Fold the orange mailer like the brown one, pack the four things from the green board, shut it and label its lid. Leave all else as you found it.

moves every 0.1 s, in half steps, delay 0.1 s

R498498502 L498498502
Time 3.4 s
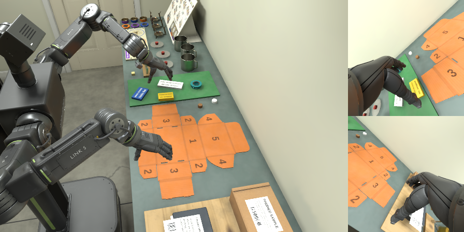C544 R482667380500600500598500521081t513490603i518589604m503590605r489590602l476588586e402635327 L482684501500600500402500479080t513510603i518411604m503410605r489410602l476412586e406632551

R498496500 L498496502
R498486500e502486502 L498488502e502490500
R496474500e502474500 L498474500e502476500
R496458502e502458500 L498460500e502460500
R496446502e502446502 L496446500e502448500
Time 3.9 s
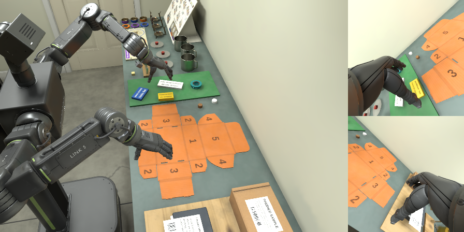C544 R482665380500600500598500521081t513490603i518589604m503590605r489590602l476588586e402633327 L482682501500600500402500479080t513510603i518411604m503410605r489410602l476412586e406631551

R496434502e500436504 L496434502e500440498
R498428500e500432504 L496428502e498438498
R498430500e500434504 L498430502e500440498
R498436502e502438502 L498436502e500442498
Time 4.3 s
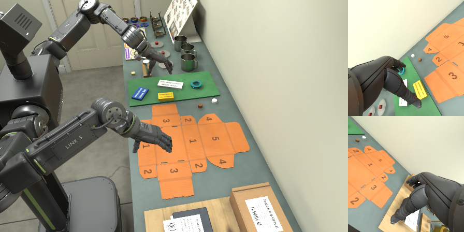C544 R482656380500600500598500521081t513490603i518589604m503590605r489590602l476588586e402625327 L482673501500600500402500479080t513510603i518411604m503410605r489410602l476412586e406622551

R496442502e502442502 L498442500e502444500
R496442502e502442500 L498442500e502444500
R496440502e502440500 L498442500e502442500
R496438502e502438502 L498440502e502440500
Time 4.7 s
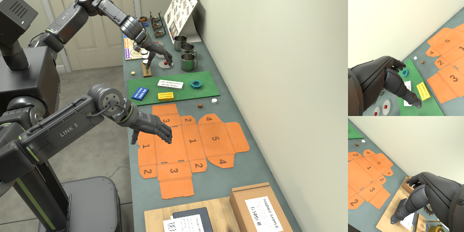C544 R482647380500600500598500521081t513490603i518589604m503590605r489590602l476588586e402616328 L482664501500600500402500479080t513510603i518411604m503410605r489410602l476412586e406613551

R498438502e502438502 L498440502e502440500
R498440500e502438502 L496440502e500442500
R498440500e502440502 L496440502e502442500
R496442500e500440500 L496442502e502442500
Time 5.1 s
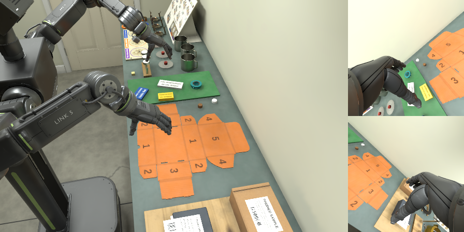C544 R482637380500600500598500521081t513490603i518589604m503590605r489590602l476588586e402606328 L482654501500600500402500479080t513510603i518411604m503410605r489410602l476412586e406604551

R496438502e502438502 L498438500e502440498
R496440502e502438502 L498440500e502442498
R498442502e502440502 L498442500e502444498
R498444502e502442502 L498444502e502446500
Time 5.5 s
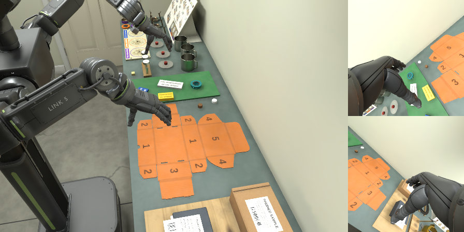C544 R482628380500600500598500521081t513490603i518589604m503590605r489590602l476588586e402597328 L482645501500600500402500479080t513510603i518411604m503410605r489410602l476412586e406595551

R498448500e502444500 L498448502e502446500
R496456500e502450498 L498458502e504450500
R496470500 L496470502e504464500
R496484502
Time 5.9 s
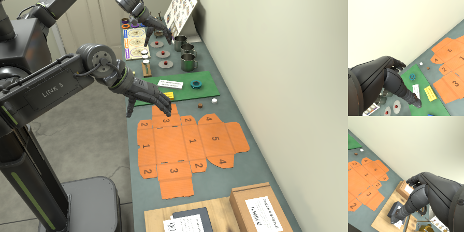C544 R482620380500600500598500521081t513490603i518589604m503590605r489590602l476588586e402589327 L482637501500600500402500479080t513510603i518411604m503410605r489410602l476412586e406586551

hold
hold
hold
B500499499
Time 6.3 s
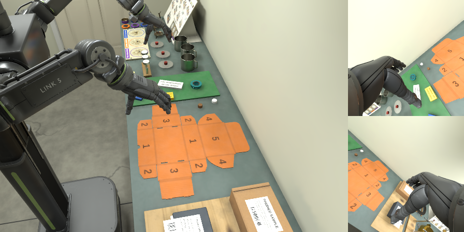C544 R482618380500600500598500521081t513490603i518589604m503590605r489590602l476588586e402586327 L482635501500600500402500479080t513510603i518411604m503410605r489410602l476412586e406584551

B499491495
B496478487
B494465480
L498496482 B493458476
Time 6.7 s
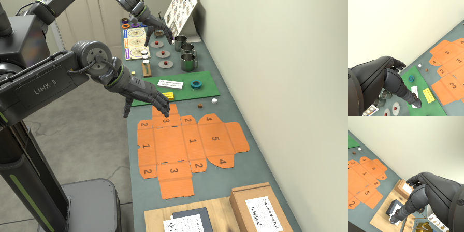C544 R481618374500600499598500519081t513490603i518589604m503590605r489590602l476588586e400586322 L483636495500600499402500481080t513510603i518411604m503410605r489410602l476412586e408584547

B493459477
B495468482
B497484490
hold
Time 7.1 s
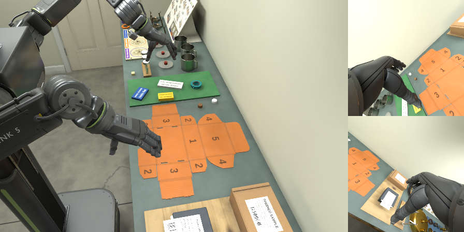C544 R477619346500600501599500513081t513490603i518589604m503590605r489590602l476588586e393586304 L487635466500600501401500487080t513510603i518411604m503410605r489410602l476412586e415584527

hold
hold
hold
hold
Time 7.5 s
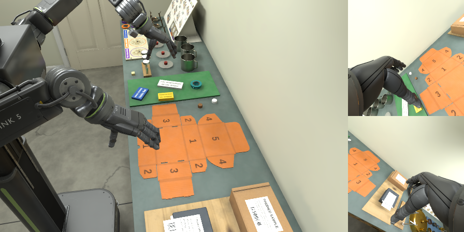C544 R477618352500600499599500513081t513490603i518589604m503590605r489590602l476588586e393585303 L486636472500600499401500487080t513510603i518411604m503410605r489410602l476412586e415584526

hold
hold
hold
hold
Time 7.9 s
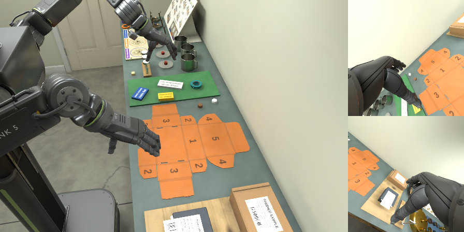C544 R477618348500600501599500513081t513490603i518589604m503590605r489590602l476588586e392586302 L487635468500600500401500487080t513510603i518411604m503410605r489410602l476412586e415584525

hold
hold
hold
hold
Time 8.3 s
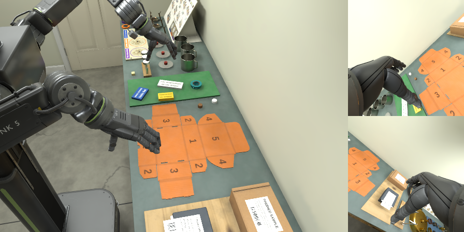C544 R477618349500600500599500513081t513490603i518589604m503590605r489590602l476588586e392586303 L487635469500600500401500487080t513510603i518411604m503410605r489410602l476412586e415584526

L502504498500506500500
L510512492498518500500e512524501
L519524481498532502500e522546503
L531538473498548500500e530572507
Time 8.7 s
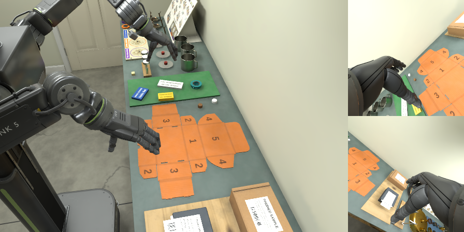C544 R477618349500600500599500513081t513490603i518589604m503590605r489590602l476588586e392586303 L487636468500600500400500492080t513510603i518411604m503410605r489410602l476412586e416585526

L543550468498562496500e534596508
L555564473498572490500e533616511
L563576487497574482500e525638513
L570590507499572474500e517652513
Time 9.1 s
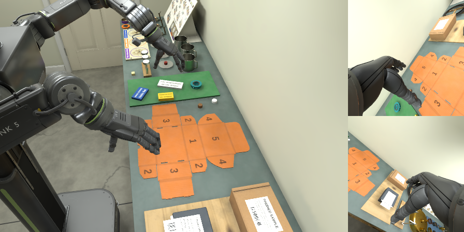C544 R477618349500600500599500513081t513490603i518589604m503590605r489590602l476588586e392586303 L494644463501600499403501524080t513510603i518411604m503410605r489410602l476412586e421597527

L572606533500566466500e502662510
L569618557506558462500e482664511
L560630581510546459500e470654509
L549634598516536459500e460640506
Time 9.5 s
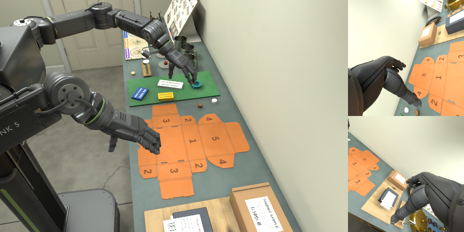C544 R477618349500600500599500513081t513490603i518589604m503590605r489590602l476588586e392586303 L506660467516599497419515557080t513510603i518411604m503410605r489410602l476412586e422620528

L533632605520524463500e454622504
L519620601523516467500e454602502
L508600588521510475500e460578502
L501572564515506483500e472552499
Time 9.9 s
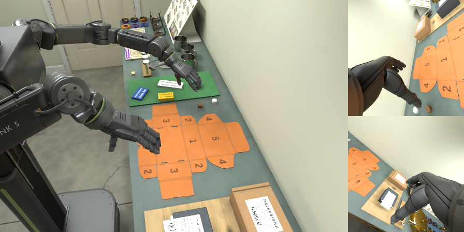C544 R477618349500600500599500513081t513490603i518589604m503590605r489590602l476588586e392586302 L513679482534594503431523569080t513510603i518411604m503410605r489410602l476412586e416640529

L498542538
L497518518506500496500
hold
hold
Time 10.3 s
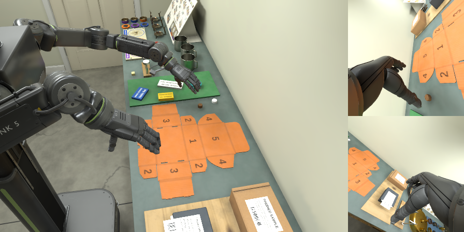C544 R477618349500600500599500513081t513490603i518589604m503590605r489590602l476588586e392586303 L513687488539592507434522572080t513510603i518411604m503410605r489410602l476412586e412647529

hold
hold
L498498500
hold
L496496500
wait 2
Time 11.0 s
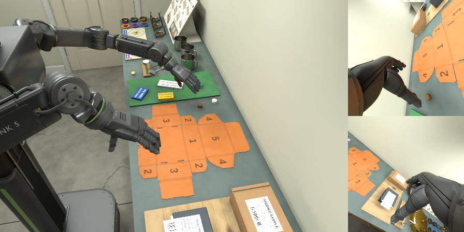C544 R477618349500600500599500513081t513490603i518589604m503590605r489590602l476588586e392586303 L513687488539592508434522572080t513510603i518411604m503410605r489410602l476412586e412647529

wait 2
R498500500
R500506492502500500500
R505518478506502500500
R512538457512502499500e499556480
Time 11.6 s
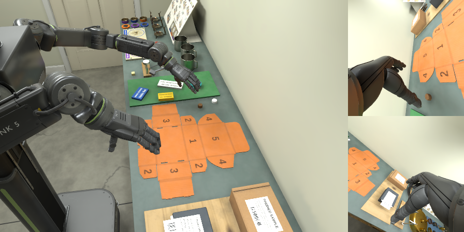C544 R477618349500600500599500513081t513490603i518589604m503590605r489590602l476588586e392587302 L513686489539592508434522572080t513510603i518411604m503410605r489410602l476412586e412647530

R520566445516500501500e501584474
R527600443522496503500e507618472
R538634458524490505500e523646477
R548666494524480505500e546668492
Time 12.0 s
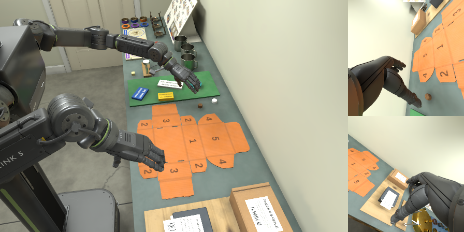C544 R480627342499600508599500513081t513490603i518589604m503590605r489590602l476588586e392598299 L513686489539592508434522572080t513510603i518411604m503410605r489410602l476412586e412647530

R556688545522468505500e573676517
R561698607516454505500e598680544
R564692671510440502500e621670572
R558672724502428496500e641644602
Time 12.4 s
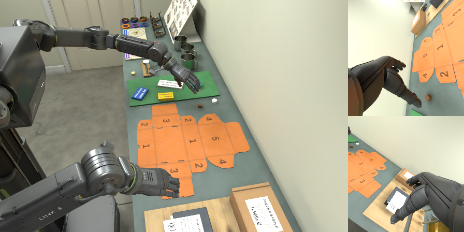C544 R488654344494598521597500526081t513490603i518589604m503590605r489590602l476588586e400624299 L513686488539592508434522572080t513510603i518411604m503410605r489410602l476412586e412647530

R546644756494420490500e648610621
R528610767485418483500e642576634
R512580756481420479500e630546636
R498554726479426475500e612522627
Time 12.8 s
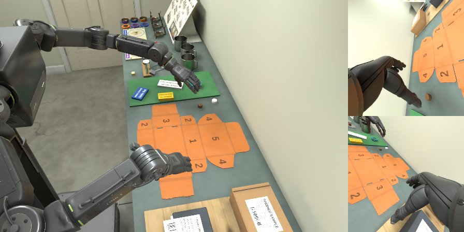C544 R497679379488598517579499561081t513490603i518589604m503590605r489590602l476588586e422644315 L513686488539592508434522572080t513510603i518411604m503410605r489410602l476412586e412647530

R490536685479438475500e589506610
R488522637483452479500e564498585
R490510585489468484500e541496556
R492504542
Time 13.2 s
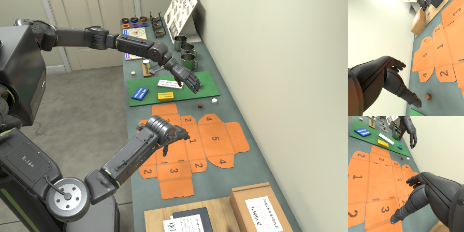C544 R497687410496600503552500585081t513490603i518589604m503590605r489590602l476588586e437647333 L513686489539592508434522572080t513510603i518411604m503410605r489410602l476412586e412647530

R495500516
hold
R498498500500500500500
hold
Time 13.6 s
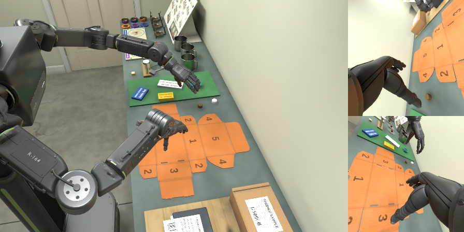C544 R496687415500600500546500589081t513490603i518589604m503590605r489590602l476588586e440646336 L513686489539592508434522572080t513510603i518411604m503410605r489410602l476412586e412647530

hold
hold
Li499500500m500508500r500503501
Li497500500m500529494r500520500l501510505
Li496500500m501547476r501549484l504536503
